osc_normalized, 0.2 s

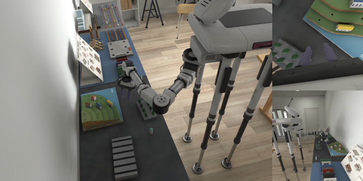R 691 6 101, 20 32 -93, 84 -54 0, 40. Base. Camera 637 1021 1084, -2 -74 -68, -99 10 -8

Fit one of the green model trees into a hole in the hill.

[-0.280, 0.036, 0.009, 0.016, -0.004, 0.206, 0.27, 0.000, 0.000, 0.000]
